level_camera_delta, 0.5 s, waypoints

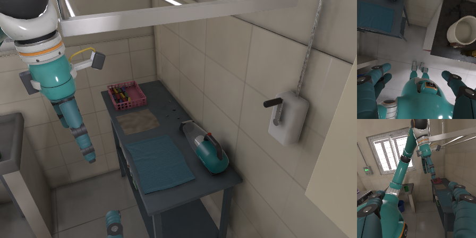R -138 254 138, -46 7 88, 88 11 45, 126, tips 0 -75 146, 12 74 147, -12 74 147. L -180 285 375, 9 99 4, 52 -2 -85, 104, tips 0 61 146, 12 -60 147, -12 -60 147. Camera 1634, -1 56 83, 100 2 0

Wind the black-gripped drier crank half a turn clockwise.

R500501500500500500500 L598557484499446463468t500487500i500521500m500521500
